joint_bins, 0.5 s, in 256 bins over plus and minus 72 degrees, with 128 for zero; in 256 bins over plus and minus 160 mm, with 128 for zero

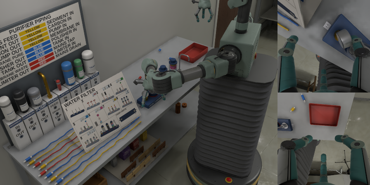R joints 135 77 -110 114 -124 139 -64, 352 -430 1128, 0 0 -100, -67 -75 0, 70, tips 0 -43 147, 37 21 147, -37 21 146. L joints 89 53 -103 110 -123 93 -10, 456 281 887, 0 0 -100, 76 -64 0, 142, tips 0 82 147, 71 -41 147, -71 -41 146. Torso joints 374. Base. Camera -178 1556 2017, 39 -69 -60, -89 -45 -6

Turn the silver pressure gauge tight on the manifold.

128 128 128 128 128 128 128 125 128 128 128 128 128 128 128 128 128 124 135 132 139 123 131 156 255 128 127 129 128 128 128 128 128 128 128 128 128 128
